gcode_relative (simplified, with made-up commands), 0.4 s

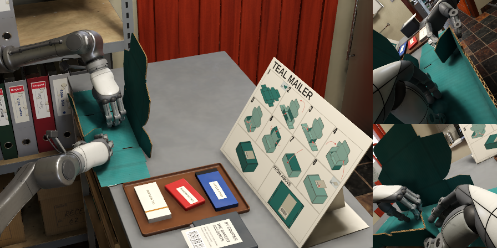R 457 -38 903, 26 88 -40, 96 -28 0, 27, tips 15 29 134, 25 72 135, 7 72 135, -12 72 131. L 568 70 880, 7 -2 -100, 5 100 -2, 28, tips 15 -29 134, 25 -73 135, 6 -73 135, -11 -73 131. Base. Camera -72 -1319 1864, 46 70 -55, 83 -55 0

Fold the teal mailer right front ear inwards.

T1 G91 G1 X5.2 Y21.3 Z0.6 A0.0 B0.0 C0.0 S17.9
T1 M100 (thumb) -0.4 4.0 -1.2
T1 M100 (index) -0.8 -3.7 -0.8
T1 M100 (middle) 0.0 -4.1 -1.2
T1 M100 (ring) 0.0 -5.9 0.0
T2 G91 G1 X0.2 Y0.4 Z-0.2 A0.0 B0.0 C0.0 S30.8
